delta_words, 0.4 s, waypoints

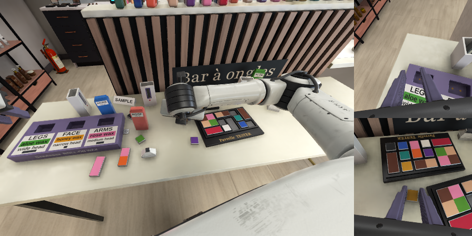R 31 407 371, 10 82 56, 99 0 -17, 30. L -514 314 284, -33 79 52, 85 0 53, 35. Base. Camera 431, 0 74 67, 100 0 0

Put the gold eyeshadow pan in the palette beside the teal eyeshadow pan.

R up 11 tipaway 0 close 6 L right 0 B500500500
